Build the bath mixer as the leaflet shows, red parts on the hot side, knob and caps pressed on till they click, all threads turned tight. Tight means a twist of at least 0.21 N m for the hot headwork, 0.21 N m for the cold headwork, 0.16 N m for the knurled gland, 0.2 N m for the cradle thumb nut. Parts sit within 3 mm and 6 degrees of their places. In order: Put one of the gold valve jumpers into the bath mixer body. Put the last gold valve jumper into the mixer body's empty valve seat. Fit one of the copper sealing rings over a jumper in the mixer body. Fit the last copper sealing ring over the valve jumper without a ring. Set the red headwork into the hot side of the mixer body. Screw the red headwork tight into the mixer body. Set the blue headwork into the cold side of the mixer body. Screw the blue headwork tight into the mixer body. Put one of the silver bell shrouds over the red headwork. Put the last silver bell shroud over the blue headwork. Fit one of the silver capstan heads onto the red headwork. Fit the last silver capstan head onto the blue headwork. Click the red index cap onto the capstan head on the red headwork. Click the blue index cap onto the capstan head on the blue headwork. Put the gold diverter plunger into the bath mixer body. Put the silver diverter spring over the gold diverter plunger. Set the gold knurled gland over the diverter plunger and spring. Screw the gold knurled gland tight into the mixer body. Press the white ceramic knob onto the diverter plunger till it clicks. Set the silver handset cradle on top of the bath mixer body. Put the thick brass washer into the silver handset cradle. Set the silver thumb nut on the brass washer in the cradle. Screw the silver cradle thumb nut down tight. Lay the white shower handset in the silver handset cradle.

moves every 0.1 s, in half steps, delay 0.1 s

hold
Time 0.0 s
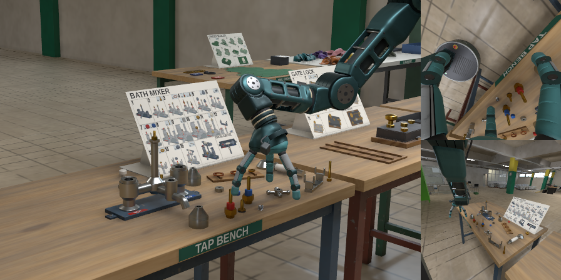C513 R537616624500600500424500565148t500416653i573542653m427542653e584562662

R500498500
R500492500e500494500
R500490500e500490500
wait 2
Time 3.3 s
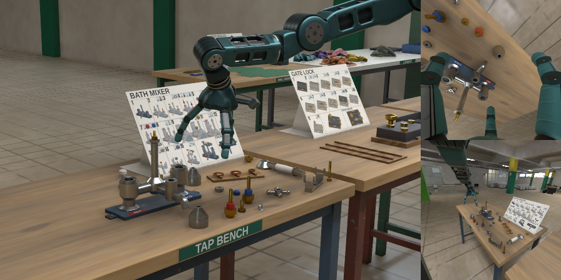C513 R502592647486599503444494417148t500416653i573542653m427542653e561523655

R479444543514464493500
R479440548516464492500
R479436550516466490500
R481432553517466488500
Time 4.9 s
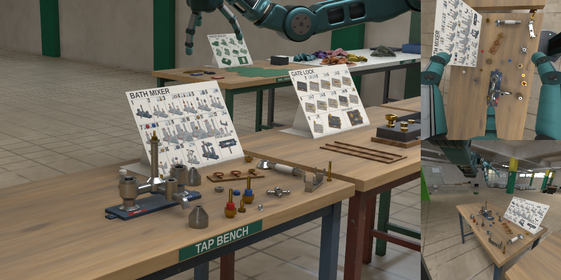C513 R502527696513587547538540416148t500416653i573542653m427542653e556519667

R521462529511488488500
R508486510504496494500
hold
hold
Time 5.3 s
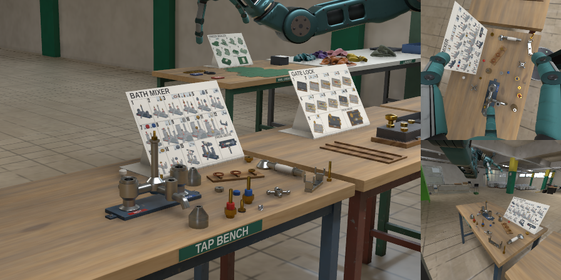C513 R505520702515583553547541422148t500416653i573542653m427542653e556520668

hold
hold
hold
hold
hold
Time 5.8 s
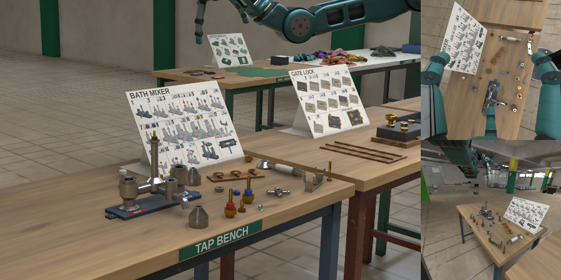C513 R505520701515583553547541422148t500416653i573542653m427542653e556520668

hold
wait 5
R501516496498498501500t500505500i495497500m505497500
R503532490496496499500t500511500i491495500m509495500
R505548485493494498500t500512500i490494500m510494500
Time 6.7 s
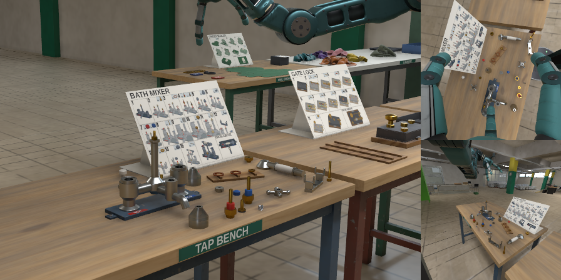C513 R505523701515584552548541422146t500418653i570540653m430540653e556521668

R507558483491492499500t500510500i491495500m509495500
R508566480491490499500t500506500i491495500m509495500
R510570480491490499500t500505500i491495500m509495500
R512570479489490500500t500505500i491495500m509495500
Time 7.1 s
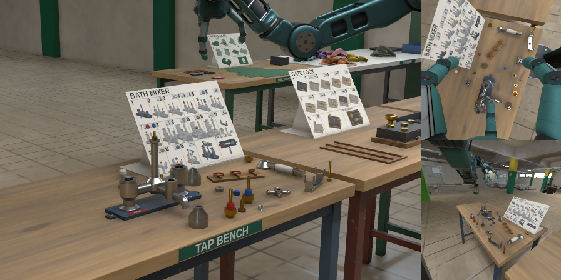C513 R507535697512587548553535423119t500431653i558534653m442534653e559530668

R512570481489490500500t500506500i491495500m509495500
R510568481489490500500t500507500i490494500m510494500
R510568481491490499500t500508500i490494500m510494500
R512568481489490500500t500508500i490494500m510494500
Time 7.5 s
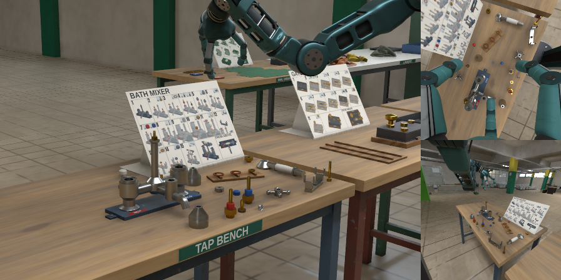C513 R509550693509590543558530424098t500438653i547527653m453527653e565541668

R512568481489490500500t500508500i490494496m510494496
R512568481489490500500t500508500i490494491m510494491
R512570479489490500500t500508500i490494487m510494487
R514570480489490500500t500510497i490494487m510494487
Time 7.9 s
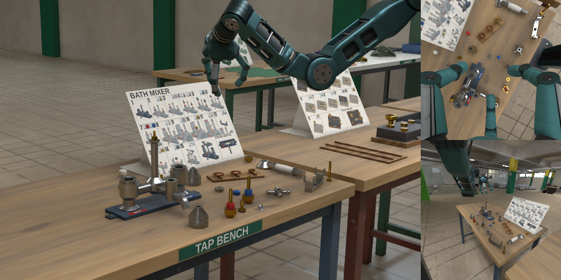C513 R511564688507593536564524427071t500448653i534520647m466520647e571550669

R514568480489490500500t500512492i490494491m510494491
R514568480489488500500t500512489i491495496m509495496
R514568480489488500500t500512487i492495499m508495499
R515570482489490500500t500511491i495497500m505497500
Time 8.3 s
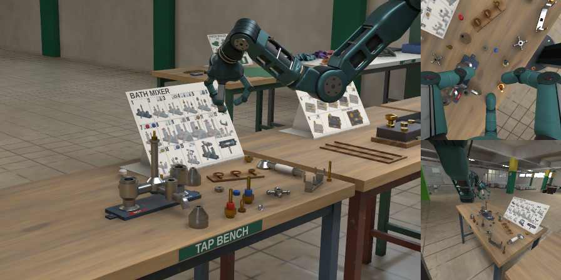C513 R514579684505595530570518431044t500463644i523513637m477513637e578558670

R515568482490490501500t500509495i496497500m504497500
R515570482490490501500t500507498
R517568481489490500500t500506499
R517568481489490500500t500505500
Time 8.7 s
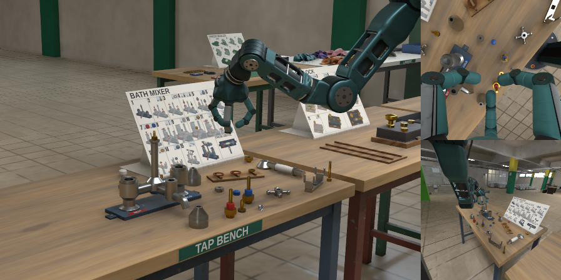C513 R517594680503597523575513435029t500474637i518510637m482511637e586565672

R517568481489488500500t500502500
R517568481489488500500t500504498i495497497m505497497
R516568480489490500500t500502500i499500500m501500500
R516568480488490502500t500503499i496498498m504498498
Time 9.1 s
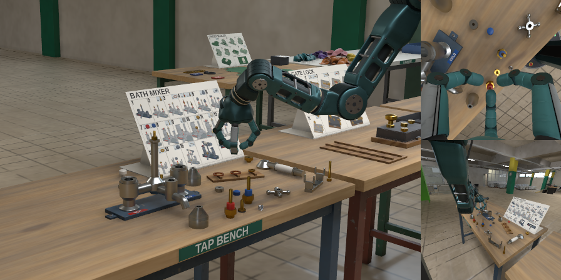C513 R520608675502599516580508441023t500478636i516509635m484509635e594571674

R516568480488490502500t500501501i502501501m498501501
R517568481489490500500i502501501m498501501
R514568480489488500500
R510568480488488502500
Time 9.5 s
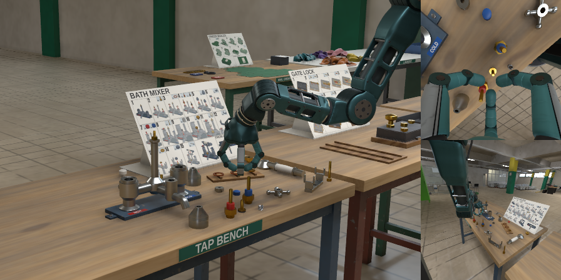C513 R524623671501600508584503446022t500480636i517510636m483510636e600574675

R509564482490490501500
R505552485492494501500
R502540489494496500500
R500522494496496501500
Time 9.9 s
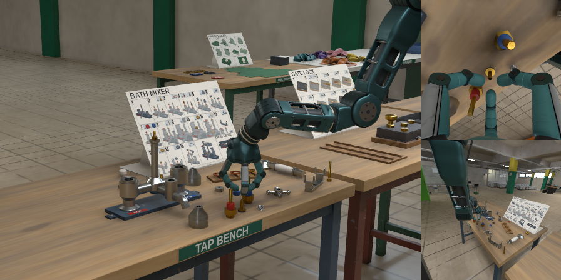C513 R525635667500600501587500451023t500480636i517510636m483510636e604576676

R499508498498498501500
R500500500
hold
hold
hold
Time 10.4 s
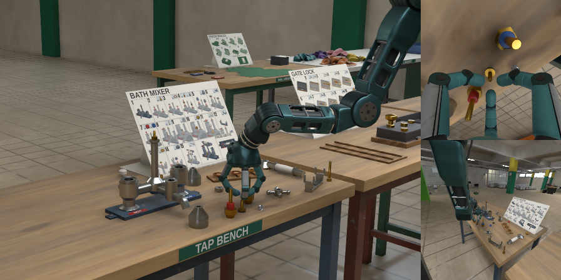C513 R525637666500600500588500453023t500480636i517510636m483510636e604576677

R500510500
R498520501
R498526501
R500522500
R502514499
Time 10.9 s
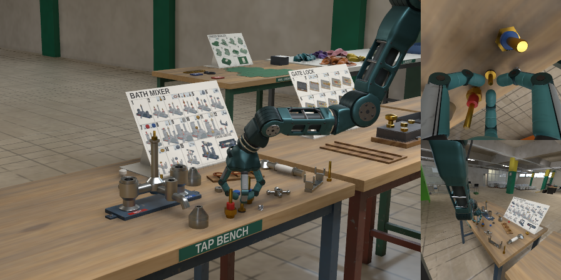C513 R525640666500600500588500453023t500480636i517510636m483510636e603576676

hold
hold
R500500500
Rt500503500i498499500m502499500
Rt500505500i496498500m504498500
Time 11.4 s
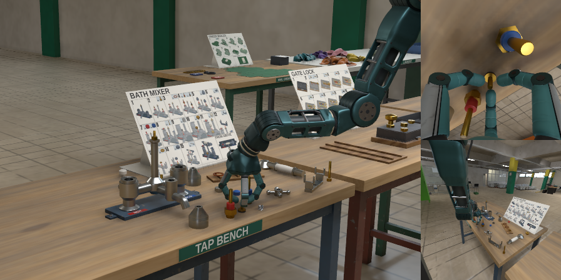C513 R525642666500600500588500453023t500480636i517510636m483510636e603576676

Rt500505500
Rt500504500i496498500m504498500
Rt500504500i496498500m504498500
Rt500504500i496498500m504498500
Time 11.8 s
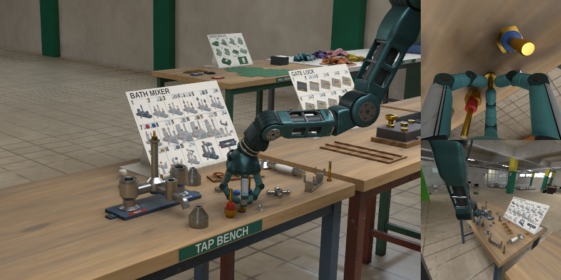C513 R525642666500600500588500453014t500486636i513508636m487508636e603576676

Rt500504500i496498500m504498500
Rt500504500i496497500m504497500
Rt500499500i496497500m501500500
Rt500501499i498499498m502499498
Rt500503497i496497496m505497496
